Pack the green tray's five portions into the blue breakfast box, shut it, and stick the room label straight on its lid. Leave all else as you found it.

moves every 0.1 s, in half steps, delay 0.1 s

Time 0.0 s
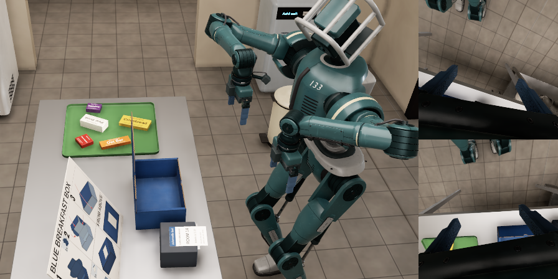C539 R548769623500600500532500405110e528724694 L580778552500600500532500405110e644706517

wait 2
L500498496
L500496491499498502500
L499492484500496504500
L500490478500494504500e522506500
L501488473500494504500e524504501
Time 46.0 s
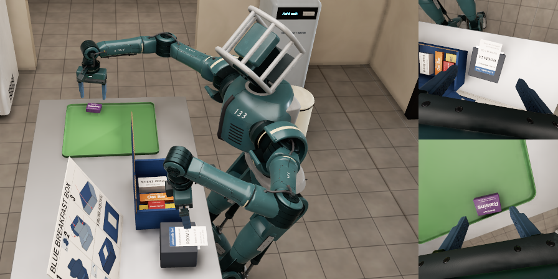C539 R408816697500600500400500504077e479763723 L508774511514597519510517402110e570747491

R501554498
R501548498499500502473
R500528500
R500508500500500500500
hold
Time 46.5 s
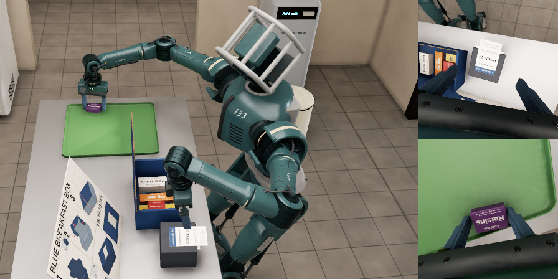C539 R409829696500600500400500504058e479767723 L508774511514597518510517402110e570747491

R500500500
hold
R500494500500500500490
R500466500500500500490
R501434498500500500490
R513414489500496500500
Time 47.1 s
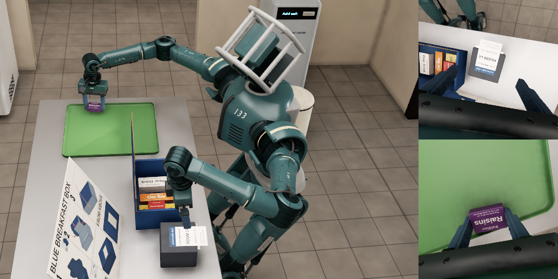C539 R409824696500600500400500504057e479765724 L508774511514597518510517402110e570747491

R529410475500490500500e510468512 Le500500500
R552432453500476500500
R575462431499462497500
R587482421499456497500
R590488419498456499500
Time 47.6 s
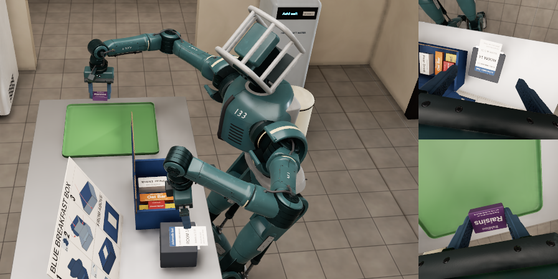C539 R420807687499600500401499487057e483760727 L508774511514597519510517402110e570747491

R593490418498456499500
R591492417501458498500
R591492417501458498500
R591492417499456497500e484488483
R590492419499456497500
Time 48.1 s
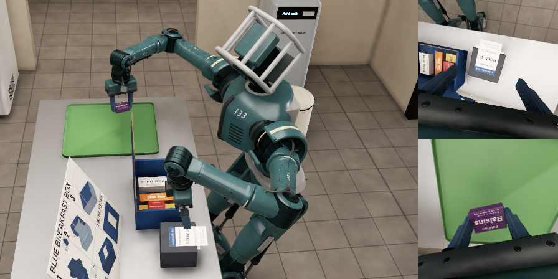C539 R447804663499600501416500446057e482759727 L508774511514597519510517402110e570748491

R589492416499458497500
R589492416499458497500
R590492414498456499500
R584492409498454499500
R572492402498454499500e449476403
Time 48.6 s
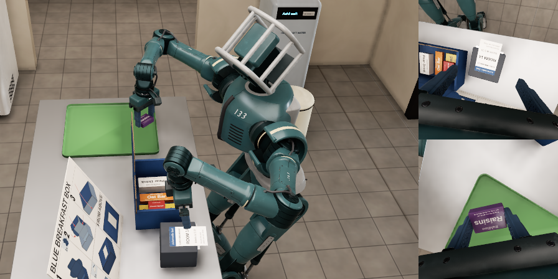C539 R470802641499600500444500417057e472756713 L508774511514597518510517402110e570748491

R555496396501454498500
R539498387501454498500
R522500381498454499500
R505502378497454501500
R493504381497456501500
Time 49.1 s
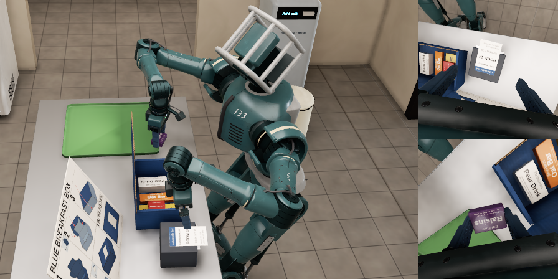C539 R481801615500600501480501402057e462753687 L508774511514597518510517402110e570747491

R486504384498458499500
R488502408500468500500
R490502434499478502500
R493502467497488501500
R497502489
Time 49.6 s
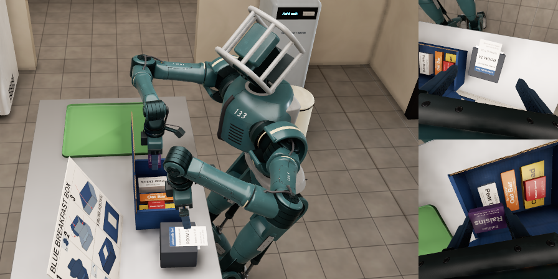C539 R480801588500600501514501401057e462754661 L508774511514597518510517402110e570747491

hold
hold
R499532502
R499564502e497524501
R500572500500498500500
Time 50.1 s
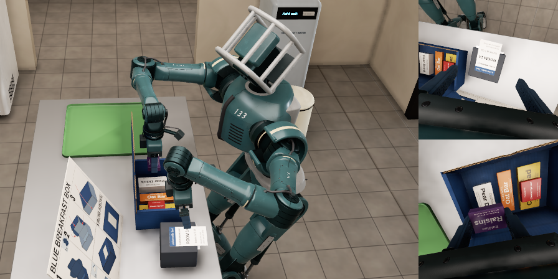C539 R479806587500600500515500401057e462757660 L508774511514597518510517402110e570747491

R500566500
R502554501
R499540502
R500522500
R500508500500500500510
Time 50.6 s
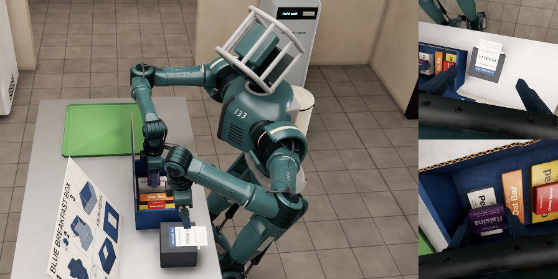C539 R479821587500600500516500401057e462763660 L508774511514597518510517402110e570747491

hold
hold
hold
hold
hold
